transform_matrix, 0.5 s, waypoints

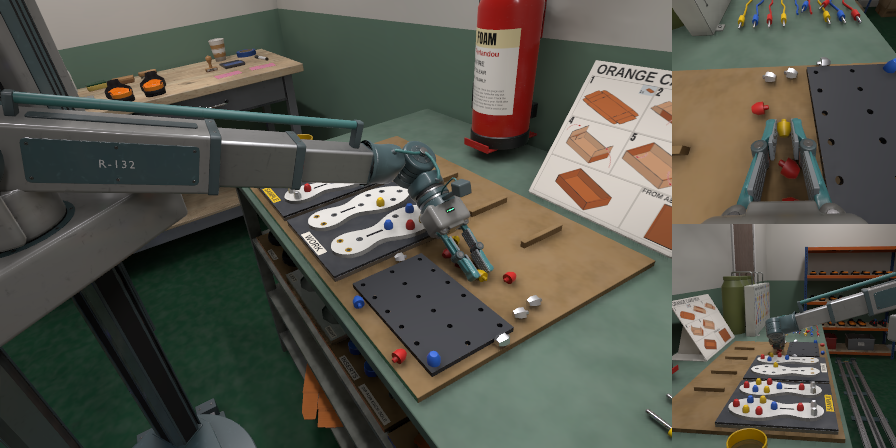R 628 390 31, 67 -45 -58, -56 -83 0, 17. Base. Camera 740 -208 525, -46 70 -54, 87 47 -12
matrix: 0.482 -0.559 0.674 0.628 -0.327 -0.829 -0.454 0.390 0.812 -0.002 -0.583 0.031; gripper: 0.017
base: 0.000 0.000 0.000

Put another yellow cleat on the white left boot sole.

matrix: 0.491 -0.590 0.641 0.620 -0.467 -0.800 -0.378 0.395 0.736 -0.114 -0.668 0.057; gripper: 0.000
